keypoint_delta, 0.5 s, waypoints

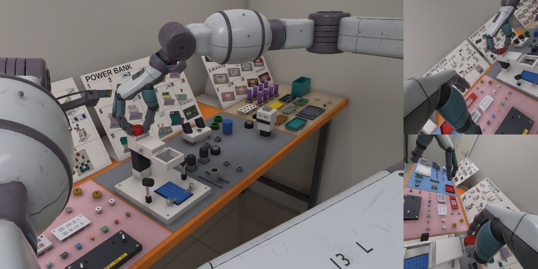R -183 422 850, -2 100 -1, -99 -2 -17, 24, tips 18 37 152, 30 81 154, 5 81 155. L -297 384 565, 0 100 0, 48 0 -88, 119, tips 22 14 152, 30 -130 154, 6 -130 154. Base. Camera 608, -1 47 88, 100 2 0

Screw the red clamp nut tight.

R500500500514500502486499498t501491500i499509500m500509500 L500500500 B500500500
